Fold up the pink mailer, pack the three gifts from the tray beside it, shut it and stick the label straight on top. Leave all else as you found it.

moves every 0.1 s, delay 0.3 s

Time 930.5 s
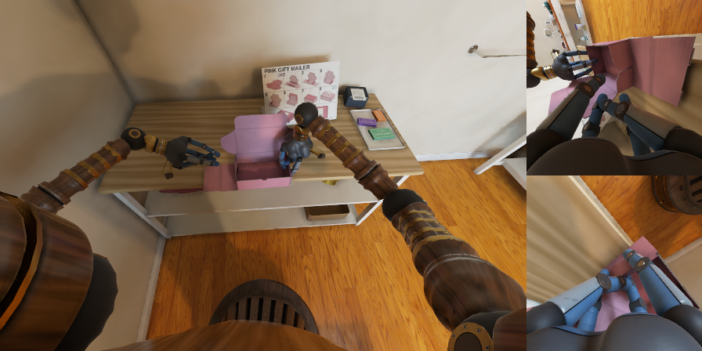C555 R531687390494600500401494488000t500531654i533505690m497531687r468504689e599634309 L443669381585553505461569438000t500474662i532495689m499465690r468497690e346616281 E508555

Rt500492508 L528496503504498513500e495471523
R502502498t500494503 L534495504506497516500
Rt500494505i500502500m499488496r499502500 L534495503506497517500
Rt500497506 L534495503506497517500
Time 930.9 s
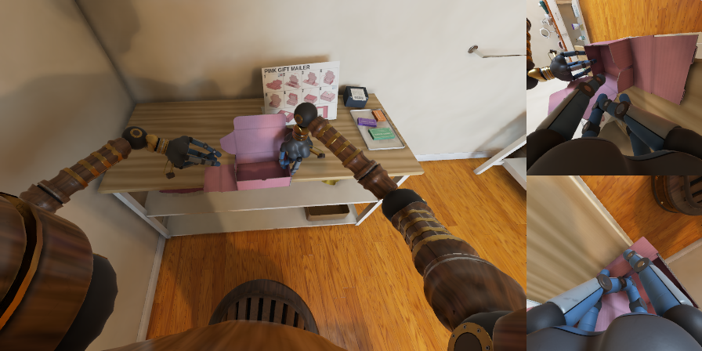C555 R531687390495600499401495488000t500530653i532505690m497531687r468504689e599634309 L448670382581558507457567439000t500474662i532495689m499465690r468497690e345610286 E508555

Rt500496508i500503500m500488496 L534495504506497516500e511454548
Rt500499505r499503501 L534496503505497516500e519457551
Rt500499503m500488496 L534498503504497516500e526468550
Rt500499502m501487496 L533503505503497516500
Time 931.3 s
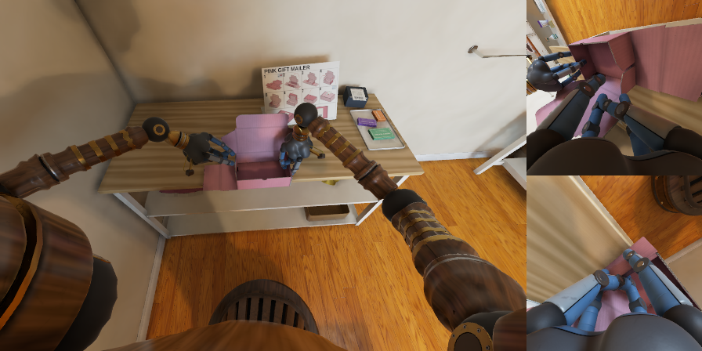C555 R531688390494600499401494488000t500530653i532504690m497530687r468503689e599634309 L460669384566574515445561443000t500474662i532495689m499465690r468497690e345596297 E508555

Rt500493503m501488496r503501499 L531508507502497516500
Rt500492503m501487496r506501498 L527514506500497514500
Rt500492504m502488496r504501499 L521520505499497511500
Rt500489510m502488496r499501500 L513525504499497508500
